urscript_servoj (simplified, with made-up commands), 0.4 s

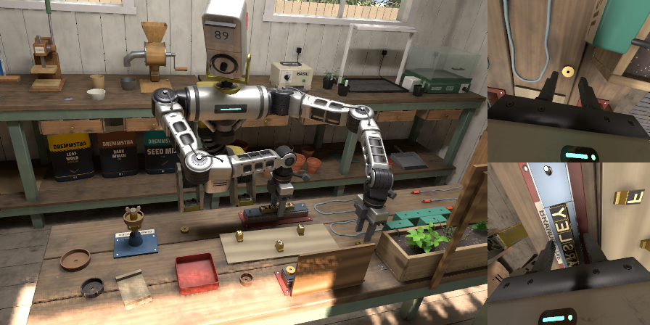R joints 68 -10 -87 85 -112 94 4, 317 139 864, 0 0 -100, 100 0 0, 55. L joints 92 52 -110 73 -83 73 110, 515 366 878, 0 0 -100, 100 0 0, 40. Torso joints 412. Base. Camera 1263 -335 1616, -83 29 -48, 28 96 9
right: servoj([1.1857, -0.1792, -1.5244, 1.4867, -1.9609, 1.6472, 0.0714])
right: rq_move(128)
left: servoj([1.6121, 0.9022, -1.9160, 1.2797, -1.4499, 1.2783, 1.9264])
left: rq_move(162)
set_torso([0.412])
set_base([0.000, 0.000, 0.0000])

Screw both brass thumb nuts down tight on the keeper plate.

right: servoj([1.2061, -0.1774, -1.5039, 1.5075, -1.9402, 1.6718, 0.0823])
right: rq_move(129)
left: servoj([1.6124, 0.9026, -1.9161, 1.2807, -1.4503, 1.2782, 1.9270])
set_base([0.000, 0.000, -0.0002])
